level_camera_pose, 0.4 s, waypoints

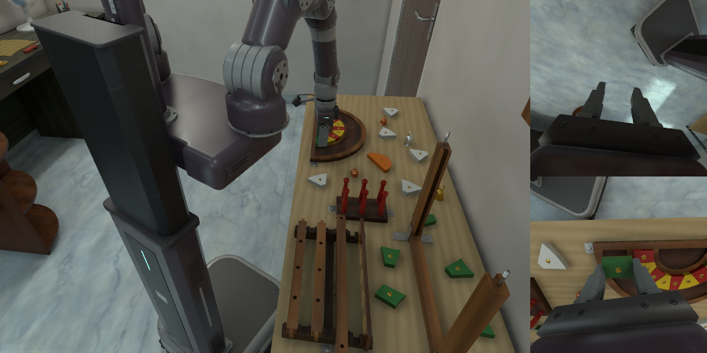R 162 676 989, -1 100 0, 0 0 100, 49. L -432 593 1065, 0 100 0, 5 0 -100, 47. Base. Camera 745, -3 65 76, 100 4 0
R541669497499600500500500600049 L392648516500600500505500400047 B500500500

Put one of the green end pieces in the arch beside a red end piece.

R541670497500600500500500600044
